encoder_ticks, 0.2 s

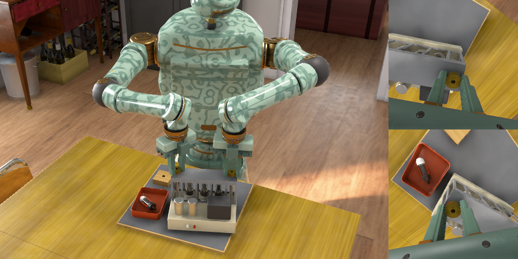R joints 99 17 -78 79 -141 125 155, 575 -69 166, 0 -1 -100, -68 74 0, 24. L joints 120 20 -110 82 -101 94 -153, 574 95 167, -1 0 -100, 4 100 0, 24. Torso joints 212. Base. Camera 1740 94 1042, -84 -8 -53, -9 100 0
3176,2237,1164,2951,449,3466,3817,24,3415,2274,801,2983,903,3120,310,24,212,0,0,2048

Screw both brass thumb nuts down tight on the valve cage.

3177,2237,1165,2951,449,3468,3822,34,3417,2275,801,2987,900,3118,309,34,212,0,0,2048
